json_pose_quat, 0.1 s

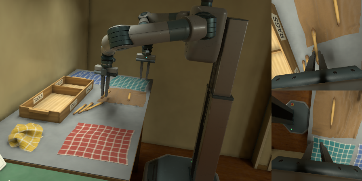R 368 -172 98, 0 0 -100, 100 -1 0, 29. L 565 161 66, 0 5 -100, -100 7 0, 12. Base. Camera 253 1526 604, 9 -94 -34, -99 -13 10
{"right": {"position": [0.368, -0.172, 0.098], "rotation": [0.001, -0.712, -0.702, 0.000], "gripper": 0.029}, "left": {"position": [0.565, 0.161, 0.066], "rotation": [0.019, -0.680, 0.733, 0.020], "gripper": 0.012}, "base": [0.000, 0.000, 0.000]}

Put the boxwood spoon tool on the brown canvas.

{"left": {"position": [0.525, 0.098, 0.063], "rotation": [0.011, -0.690, 0.724, 0.010], "gripper": 0.000}}
